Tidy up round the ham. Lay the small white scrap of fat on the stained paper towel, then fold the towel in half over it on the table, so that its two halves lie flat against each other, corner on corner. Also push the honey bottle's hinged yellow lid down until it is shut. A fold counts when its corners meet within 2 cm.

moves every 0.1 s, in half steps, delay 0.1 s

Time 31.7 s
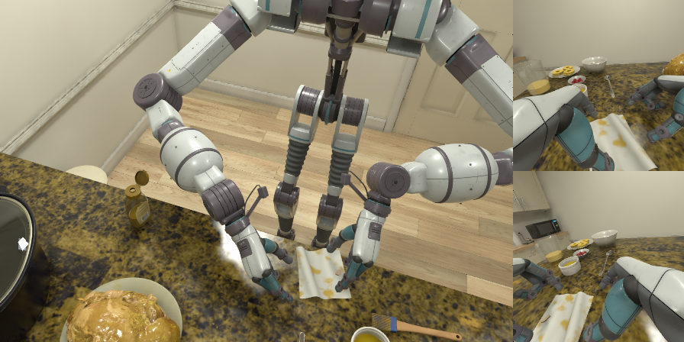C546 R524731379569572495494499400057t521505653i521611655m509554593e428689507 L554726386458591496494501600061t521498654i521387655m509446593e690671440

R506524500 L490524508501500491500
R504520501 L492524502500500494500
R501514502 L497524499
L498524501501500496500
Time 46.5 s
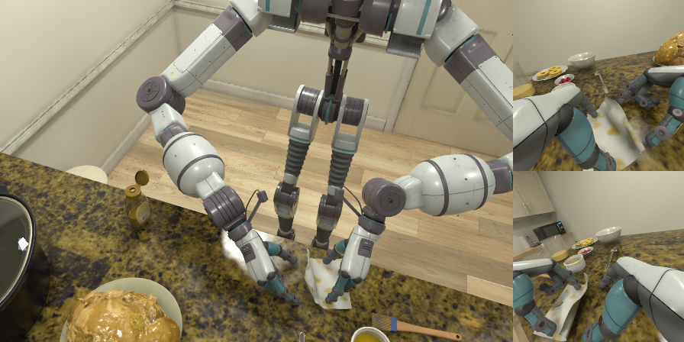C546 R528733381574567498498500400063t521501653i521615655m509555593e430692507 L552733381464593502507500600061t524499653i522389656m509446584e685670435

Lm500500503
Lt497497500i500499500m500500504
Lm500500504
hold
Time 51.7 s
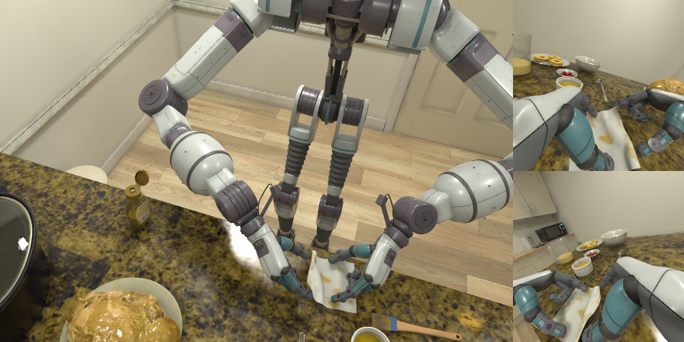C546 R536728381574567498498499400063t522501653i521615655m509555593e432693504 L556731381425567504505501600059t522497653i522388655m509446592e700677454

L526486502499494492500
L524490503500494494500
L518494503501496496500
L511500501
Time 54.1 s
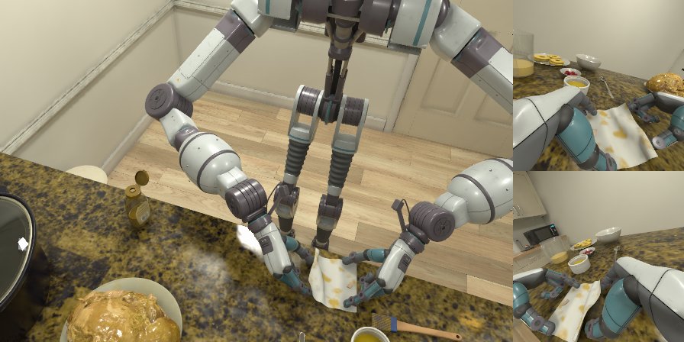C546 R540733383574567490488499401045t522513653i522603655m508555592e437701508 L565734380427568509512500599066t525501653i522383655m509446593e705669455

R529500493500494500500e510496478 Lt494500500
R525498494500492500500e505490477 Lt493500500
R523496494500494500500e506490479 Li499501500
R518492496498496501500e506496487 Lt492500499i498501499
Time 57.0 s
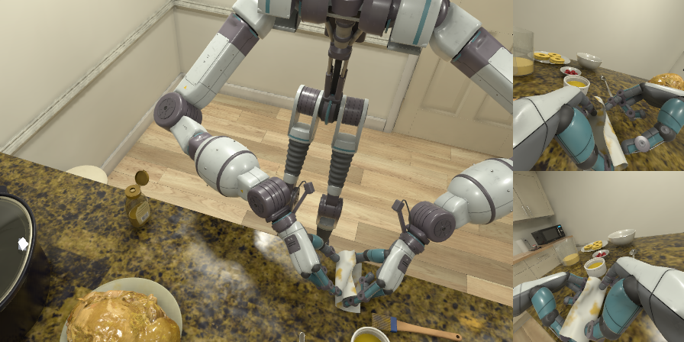C546 R554727381574567492492497400050t522510653i522606655m508554593e443702500 L564733380427568510512498599066t520501653i522384655m509446593e704668454

R518508496
R510506497 Lt492499499
Li499501500
Li498500500
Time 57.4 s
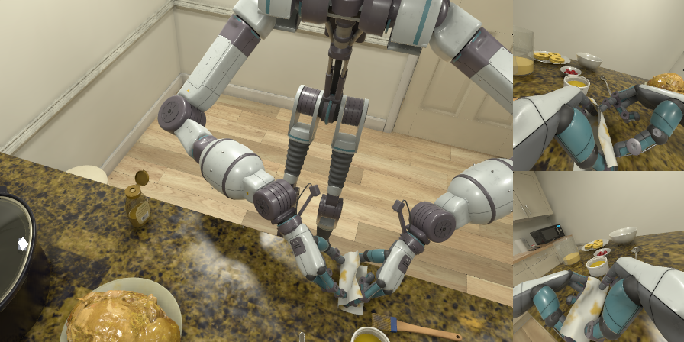C546 R558728381574567492491498400050t522510653i522606655m508554593e446704499 L564733380427568511512497599066t520501653i522384655m509446593e704668454

hold
Lt493499499
R497500499
R491500499
R481498500 L500514500t493499499
R473498500502500499500 L500514500501500497500i498500500
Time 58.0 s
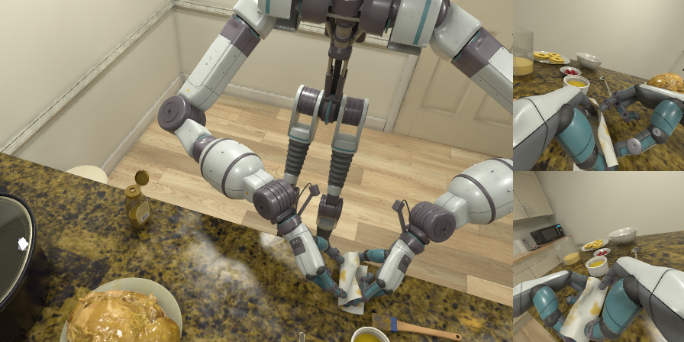C546 R556728381574567492491498400050t522510653i522606655m508554593e445703500 L564733380427568511512498599066t520501653i522383655m509446593e705668454

R467502502502504499500 Lt494499500
R465508503502512499500
R462514506500516500500e490516535
R460514507500516500500 Lt495499499
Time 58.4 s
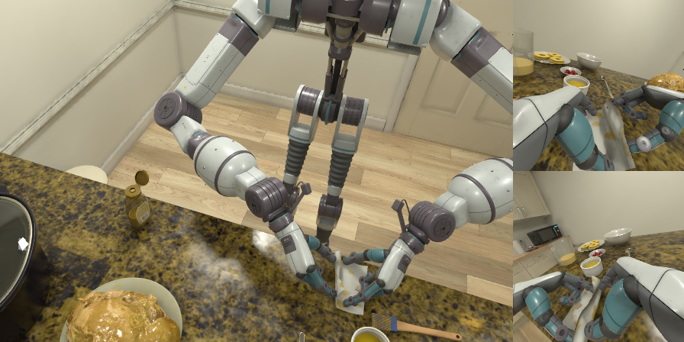C546 R550729382574567489486499401050t522510653i522606655m508554593e442704505 L564733380427568511512498599066t520501653i522384655m509446593e705668454

R462512506500514500500 Li497500499
R470514504500510500500
R479508500500506500500 L500512500t495499500
L500504500499500496500t496499500
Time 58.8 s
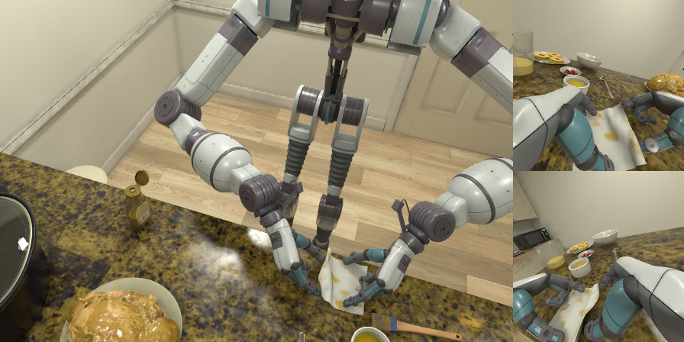C546 R543731383572567483478499402050t522510653i522606655m508554593e441706510 L564733380427568511512498599066t520501653i522383655m509446593e705668454

L500494500498500494500
L500482500496500493500t497500500
L500474500495500491500i500501500
L500472500494500489500t503501500i502500500
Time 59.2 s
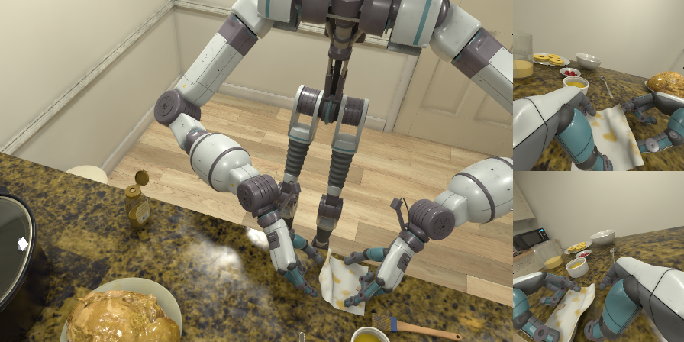C546 R542731382572567482477499403050t522510653i522606655m508554593e440706511 L564731380430571509512499599065t517500653i519383654m509446593e705667453

L500478500494502481500t504500500
R500504500 L499486498495504472500t504500500
L501490496495504466500
L501494497495504464500
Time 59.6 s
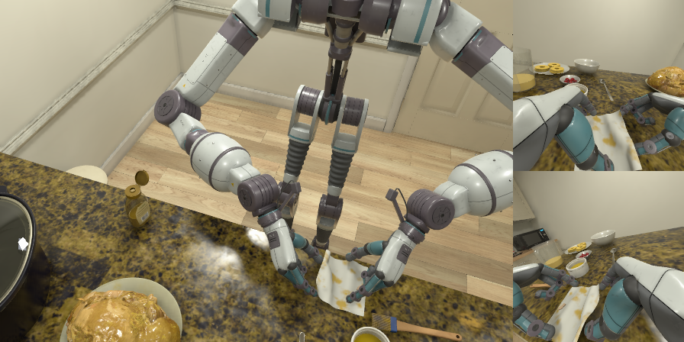C546 R542731382572567482477499403050t522510653i522606655m508554593e440706511 L565727380439579507514501599065t520501653i521383654m509446593e704665451

L502494499494504462500e476486464
L502494499494506462500
L499494498494506462500
L501494497494504462500
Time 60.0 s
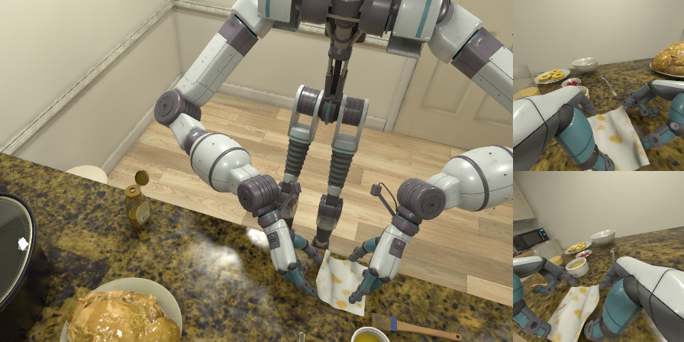C546 R542732383572567482477499403050t522510653i522606655m508554593e441707511 L566727379460592505517502598065t521501653i521383654m509446593e699662445

L499496498495504466500
L501498497497504472500
L499498498498502482500
hold
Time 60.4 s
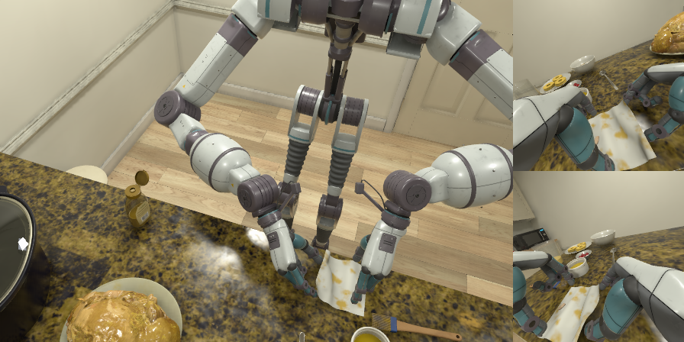C546 R542731382572567482477499403050t522510653i522606655m508554593e440707510 L567726379484599503521501598065t521501653i521383654m509446593e692662437

hold
hold
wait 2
R501502502
hold
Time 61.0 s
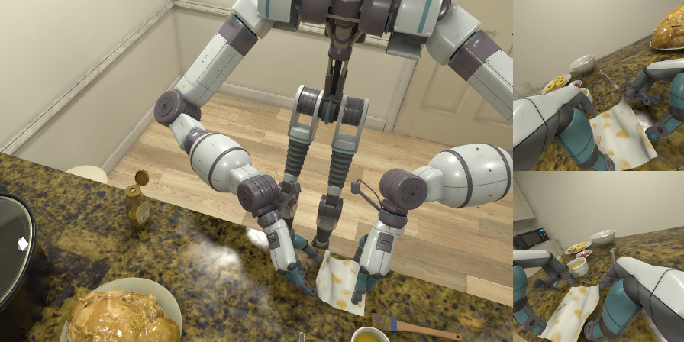C546 R542731382572567482477499403050t522510653i522606655m508554593e440707511 L567726379486599502521501598065t521501653i521383654m509446593e692662437

hold
hold
R502506499500504500500t500502499i500497499 L506502506500502506500t500502500i500498500
R502510499500508500500t500505500i500497500m500500499 L511504515501504516500t500505500i500495500
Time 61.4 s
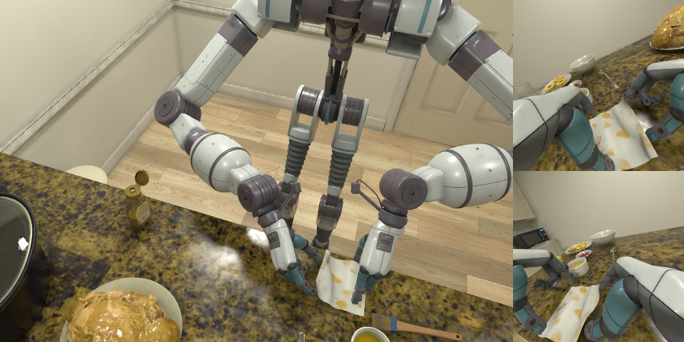C546 R542732383572567482477499403050t522510653i522606655m508554593e440707511 L567726379486599502521501598066t521501653i521383654m509446593e692662437

Rt500501500i500499500m501500500 L521504525502504527500t500508500i500495501
Ri499500500m501500500 L525504532502506533500t501509499i501494500
Rm500500501 L528504533502506537500t501508499i501492499
L526508534502506539500
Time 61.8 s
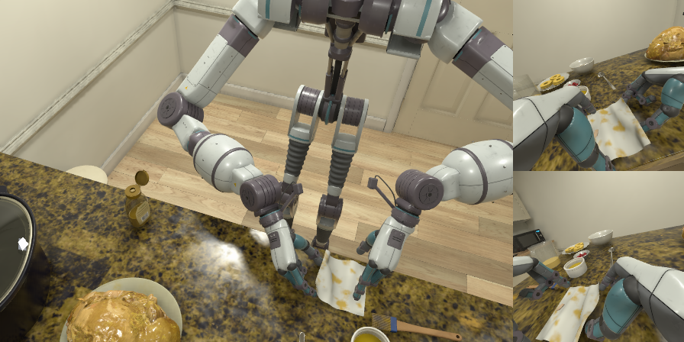C546 R542732382572567480474499404046t522512653i521604654m509554593e442709512 L570726384468595504524504597078t521509653i521376655m509446593e701660445

Rm499500500 L523514526500506540500
Ri501500500 L518520517498506539500t500501500
L514528510495506537500
L510534505493506538500
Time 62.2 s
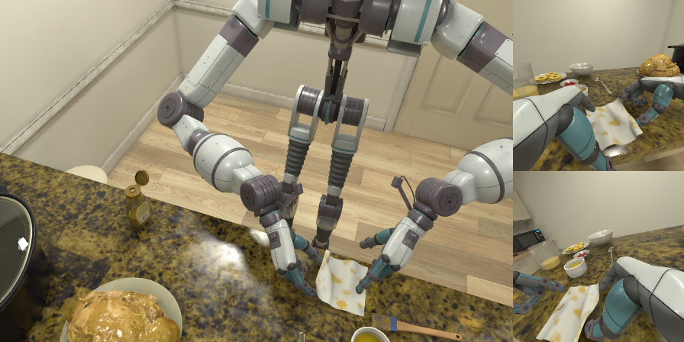C546 R542733383571567480474499404047t522512653i521604654m508554593e442709512 L574728388445584505526511596085t522514652i522370653m509446593e711657456

L505534503495504531500
L503530501497504524500
L502524499495502518500
L504526501
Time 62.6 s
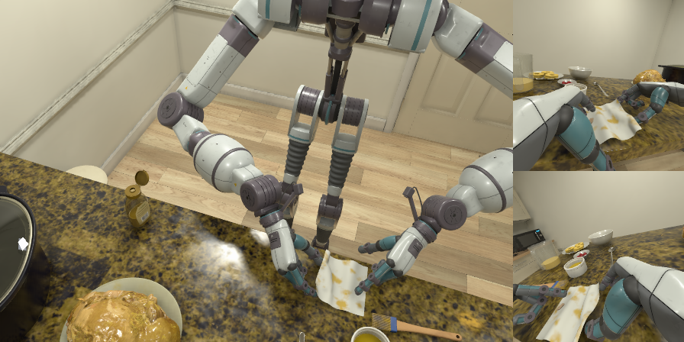C546 R542733382571567480474499404047t522512653i522604654m508554593e442709512 L574734389430572505526519595085t522514652i522370652m509446593e713664463

L503524501
R500500500 L499516498e494526513
R502502499 L497516499e495522510
R510502497 L500510500501500502500e498512507
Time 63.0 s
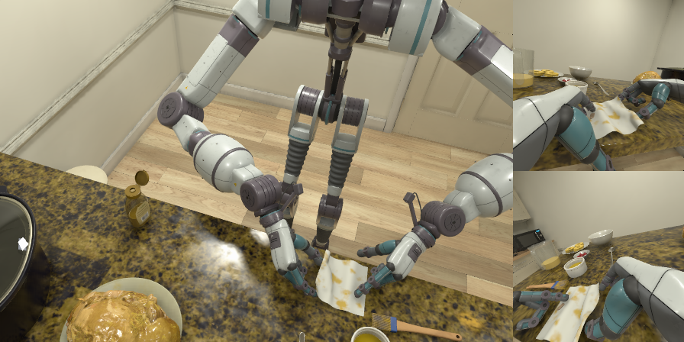C546 R542733382571567480474499403047t522512653i522604654m508554593e442709512 L574738389428570504525521594085t522514652i522370652m509446593e713672468

R520504496 L500504500e499504503
R531502492 Le501502502
R537502490 Li499501501
R535504491500496500500
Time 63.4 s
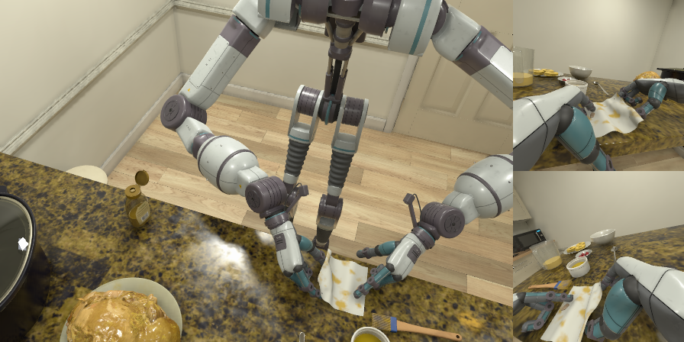C546 R547733381572567480474499403047t522512653i522604654m508554593e445710510 L574738389428569504525521594086t522514652i522370652m509446593e712674469

R530498490500494500500
R525496492500494500500
R523494493500494500500e504490480
R520486496500498500500e505492484 Li499500500
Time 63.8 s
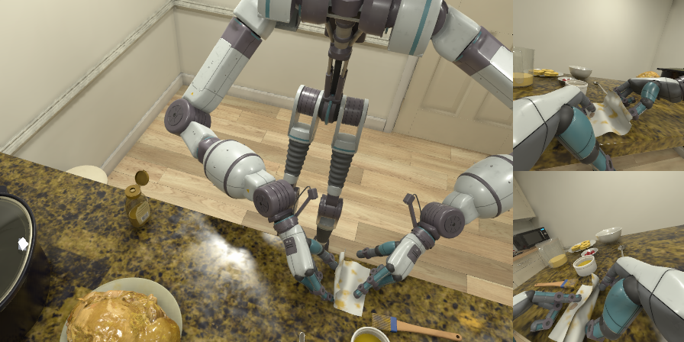C546 R553733380572567483477499403047t522512653i522604654m508554593e449711506 L574738389428569504525522594085t522514652i522371653m509446593e712674469

R515480495500502500500
R516482497
R518482496500502500500
R520480496500502500500 Li498501500
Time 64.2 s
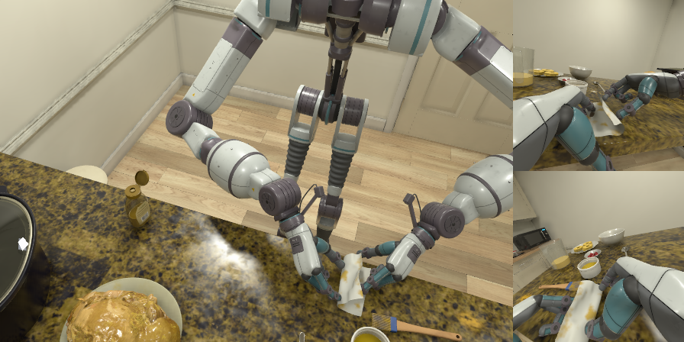C546 R556730379572567483477499403047t522512653i522604654m508554593e450710503 L574738389428569504525522594085t522514652i522370653m509446593e712674470

R519482494500502500500
R515486495500502500500
R511488496
hold
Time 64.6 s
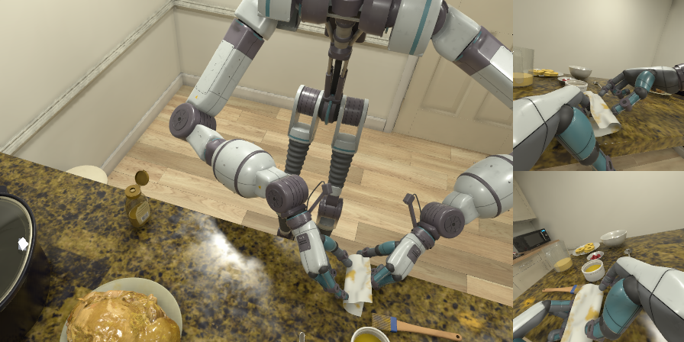C546 R560726378572567481476499403047t522512653i522604654m508554593e454711501 L574738389428569504525522594085t522514652i521370653m509446593e712674469

hold
Li499502500
hold
Li499502501
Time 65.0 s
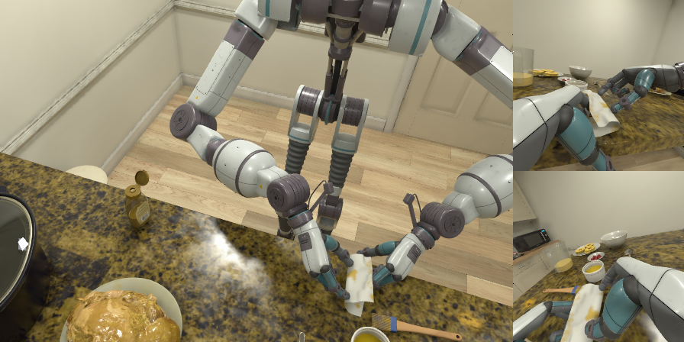C546 R560726378572567481476499403047t522512653i522604654m508554593e454711501 L574738389428569504525522594086t522514652i521370652m509446593e712674469

hold
hold
hold
Li499502500
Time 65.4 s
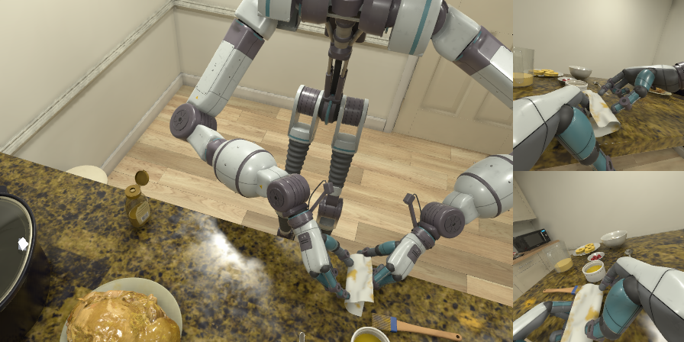C546 R560726378572567481476499403047t522512653i522604654m508554593e454711501 L574738389428569503525522594085t522514652i521370653m509446593e712674470

hold
hold
hold
Li500504501
Li500506501
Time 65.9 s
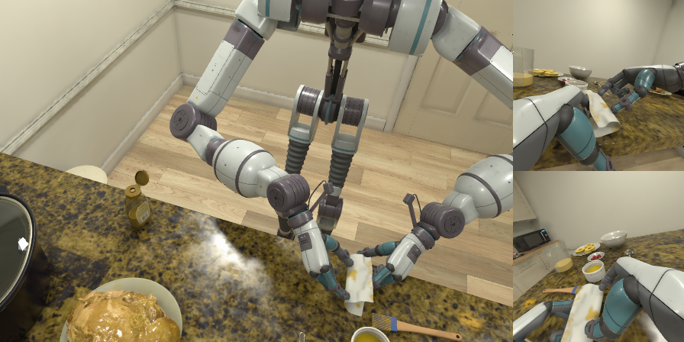C546 R560726378572567481476499403047t522512653i522604654m508554593e454711501 L574738389428569504525522594085t522514652i521370652m509446593e712674469

Li500507502
Li500509503
Li500511504
Li500510503
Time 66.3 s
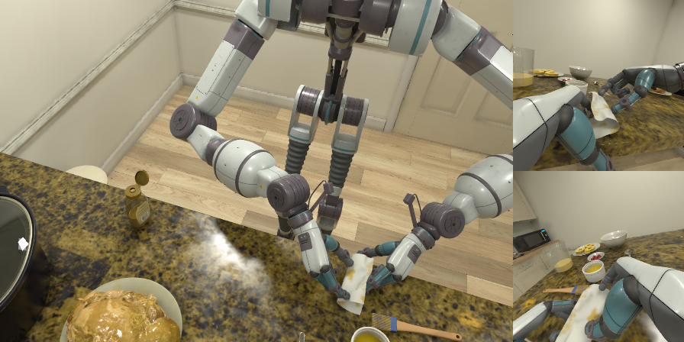C546 R560726378572567481476499403047t522512653i522604654m508554593e454711501 L574738388428569503525522594084t522514652i522374653m509446593e712674470

Li499509502
Li499506501
Li498504500
hold
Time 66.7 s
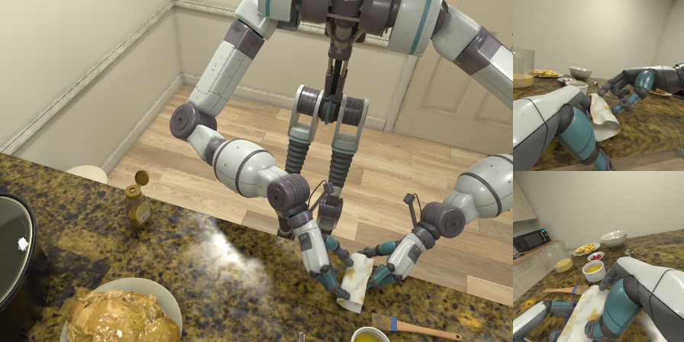C546 R560726378572567481476499403047t522512653i522604654m508554593e454711501 L574738388427569503525522594081t522514652i523378655m509446593e712674470

hold
hold
Li498506501
hold
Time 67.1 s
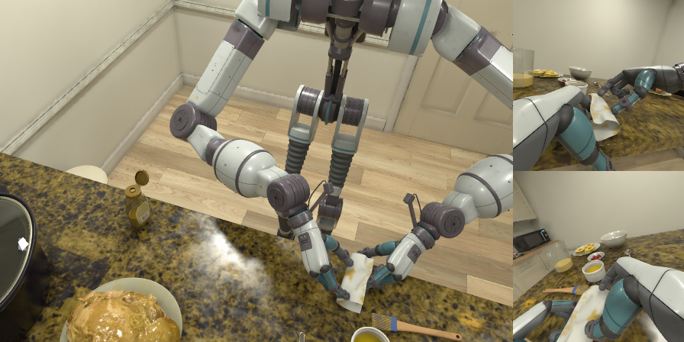C546 R560726378572567481476499403047t522512653i522604654m508554593e454711501 L574738388427569503525522594082t522514652i522378654m509446593e712674470

Li498507501
hold
Li498508502
Li498507501
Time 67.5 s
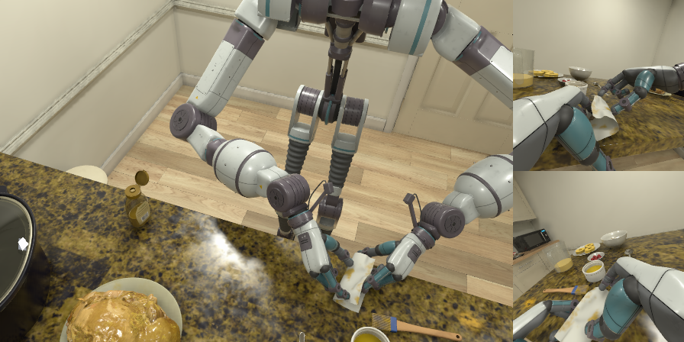C546 R560726378572567481476499403047t522512653i522604654m508554593e454711501 L574738388427569503525522594081t522514652i522379655m509446593e712674470

Li499508502
Li499506501
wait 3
Li498504500
hold
hold
Li499506501
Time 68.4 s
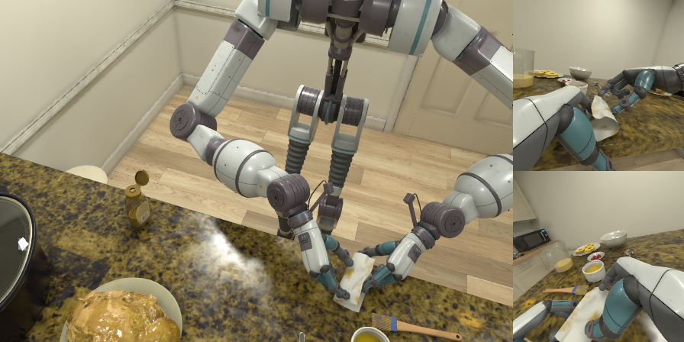C546 R560726378572567481476499403047t522512653i522604654m508554593e454711501 L574738388427569503525523594081t522514652i522379655m509446593e712674470

Li499507502
Li499508502
Li499507501
Li499505500
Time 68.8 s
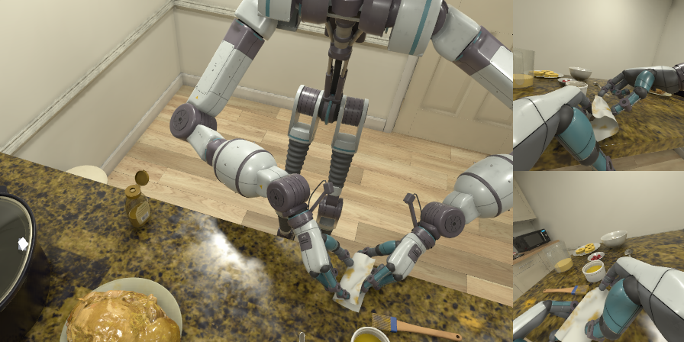C546 R560726378572567481476499403047t522512653i522604654m508554593e454711501 L574738388427569503525523594080t522514652i522381655m509446593e713674470

Li498504500
Li498505501
Li498507502
hold
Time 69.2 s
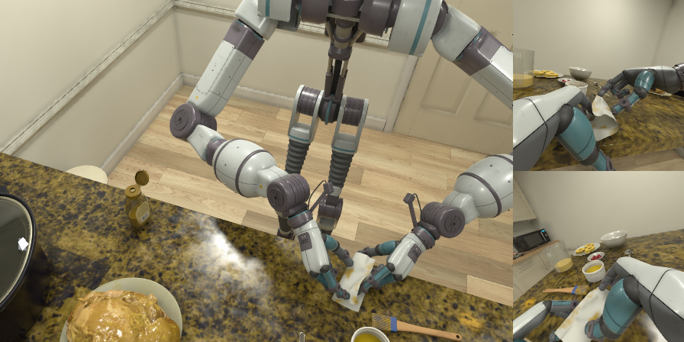C546 R560726378572567481476499403047t522512653i522604654m508554593e454711501 L574738388427569503525523594080t522514652i522380655m509446593e712674470

Li499505500
Li499503500
Li499502500
hold
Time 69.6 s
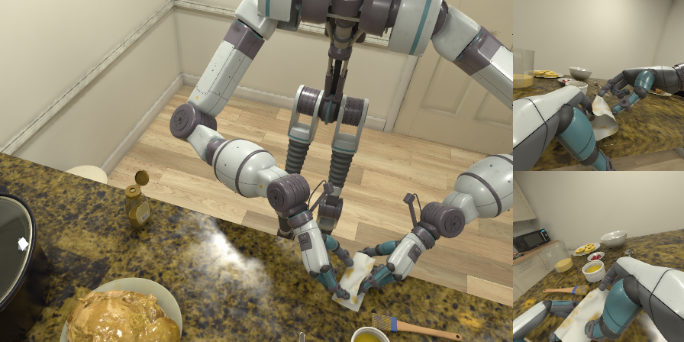C546 R560726378572567481476499403047t522512653i522604654m508554593e454711501 L574738388427569503525523594080t522514652i522380655m509446593e713674470

hold
Li498502500
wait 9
Li499503500
hold
Li499504501
hold
R498498501500502500500
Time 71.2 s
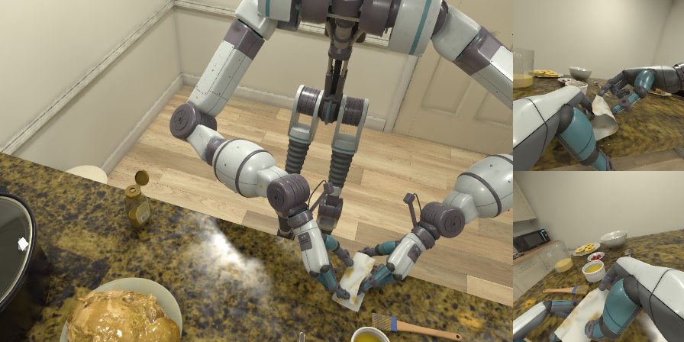C546 R560726378572567481476499403047t522512653i522604654m508554593e454711501 L574738389427569503525523594081t522514652i522380655m509446593e713674470

R492490502
R480484504500502500500
R465478507500502500500
R449482512e458482520 Li498503500
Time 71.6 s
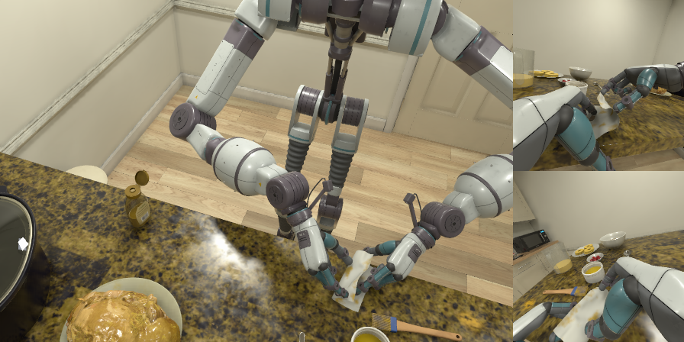C546 R558723379572567480474499403047t522512653i522604654m508554593e451710502 L574738388427569503525523594080t522514652i522380655m509446593e713674470

R442486515e451478524
R438494516e450478529 Li498502500
R438504516e454480534 Li498503501
R444510514e461482534 Li499504501
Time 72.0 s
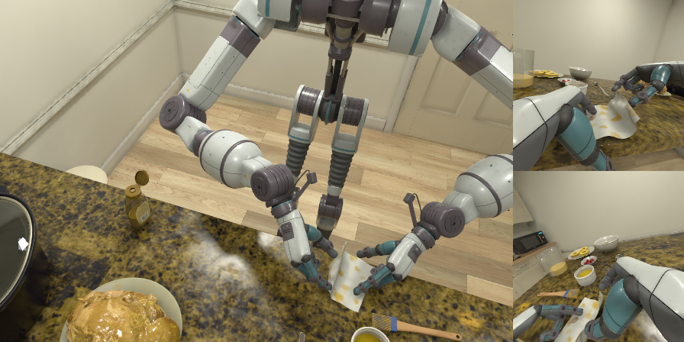C546 R547721381571567480474499404047t522512653i522604654m508554593e444707506 L574738389427569503525523594081t522514652i522380655m509446593e713674470

R455512510e469486527 Li499503500
R470508505
R486506502 Li499502500
Li498502500
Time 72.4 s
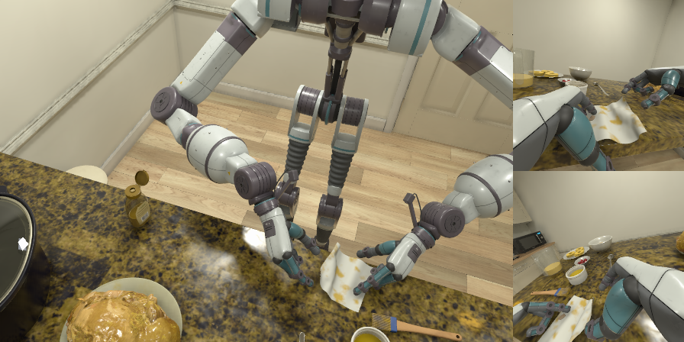C546 R538723384572567480474499403047t522512653i522604654m508554593e437704512 L574738389427569503525523594081t522514652i522380655m509446593e713674470

hold
Li498503501
hold
Li499504501
hold
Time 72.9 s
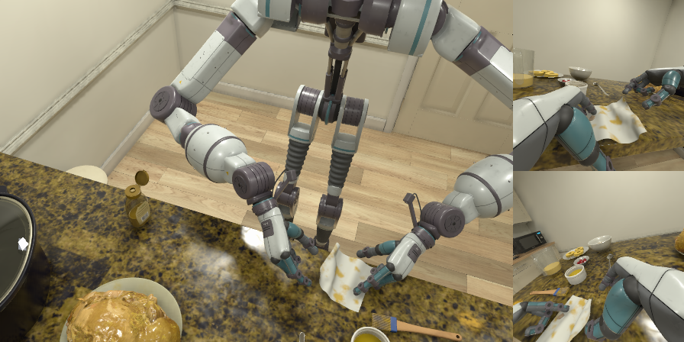C546 R538722384572567480474499403047t522512653i522604654m508554593e437704512 L574738389427569503525523594080t522514652i522380655m509446593e713674470

Li499503500
Li499502500
hold
Li499503500
hold
Li499504501
Li498504501
hold
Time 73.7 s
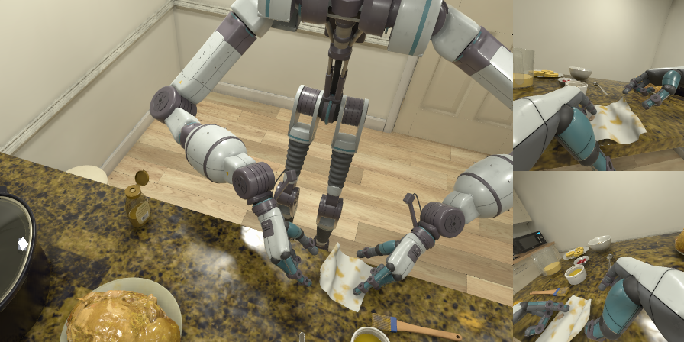C546 R538723384572567480474499403047t522512653i522604654m508554593e437704512 L574738388427569503525522594081t522514652i522380655m509446593e713674470

Li499504501
hold
Li499504501
hold
Li498503500
hold
Li498502500
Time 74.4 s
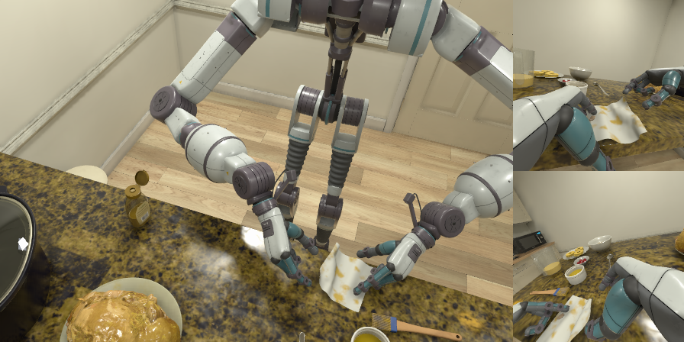C546 R538723384572567480474499403047t522512653i522604654m508554593e437704512 L574738389427569503525523594080t522514652i522380655m509446593e713674470

hold
hold
hold
hold
Li499502500
hold
hold
Li499503501
Li499504501
hold
Li499502500
Li498502500
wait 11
Li499503500
hold
Li499504501
Li499506502
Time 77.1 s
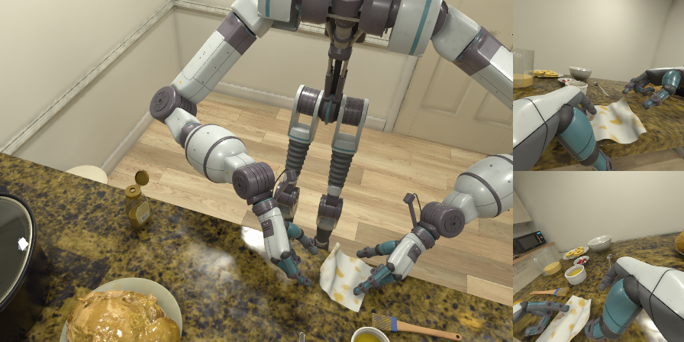C546 R538723384572567480474499403047t522512653i522604654m508554593e437704512 L574738389427569503525523594081t522514652i522379655m509446593e713674470

hold
Li499504500
Li499502500
hold
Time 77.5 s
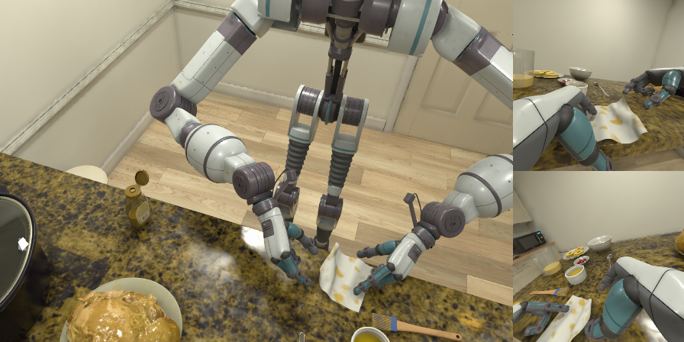C546 R538723384572567480474499403047t522512653i522604654m508554593e437704512 L574738388427569503525523594080t522514652i522380655m509446593e713674470

hold
Li499502500
Li498502500
Li498502500
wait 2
Li499503501
hold
Li499503500
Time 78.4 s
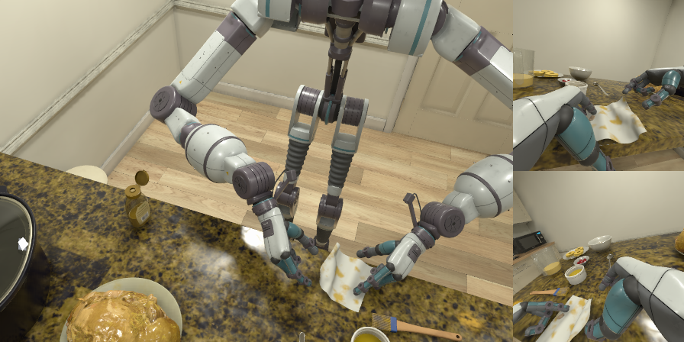C546 R538722384572567480474499403047t522512653i522604654m508554593e437704512 L574738389427569503525523594081t522514652i522380655m509446593e713674470

hold
Li499501500
Li498502500
hold
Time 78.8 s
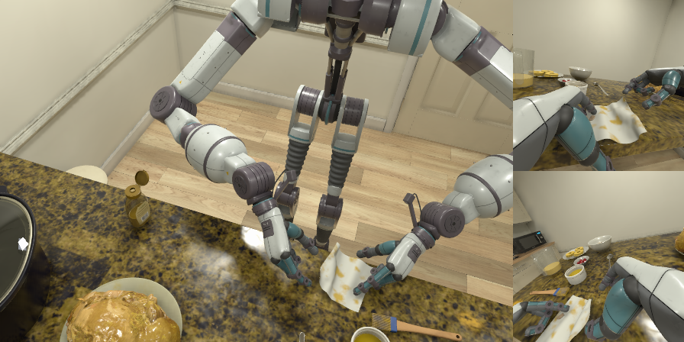C546 R538723384572567480474499403047t522512653i522604654m508554593e437704512 L574738389427569503525523594081t522514652i522379655m509446593e713674470

Li498503501
hold
Li499505501
Li499503500
Li499502500
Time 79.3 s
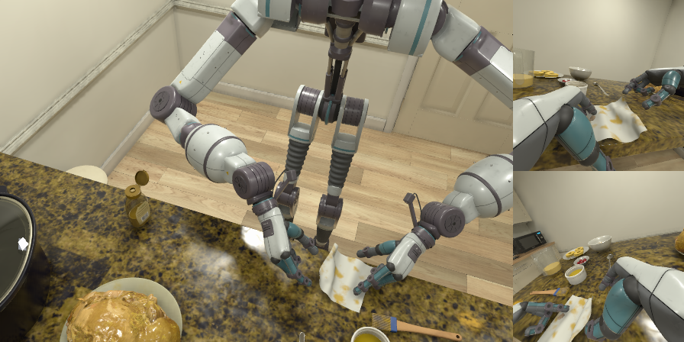C546 R538722384572567480474499403047t522512653i522604654m508554593e437704512 L574738389427569503525523594080t522514652i522380655m509446593e713674470

hold
hold
Li498502500
Li498502500
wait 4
Li499503500
hold
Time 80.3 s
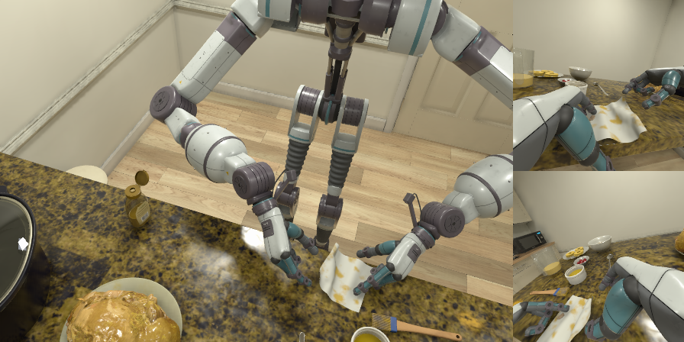C546 R538723384572567480474499403047t522512653i522604654m508554593e437704512 L574738389427569503525523594081t522514652i522379655m509446593e713674470

Li499504501
hold
hold
R500502500500502500500 Li499504501
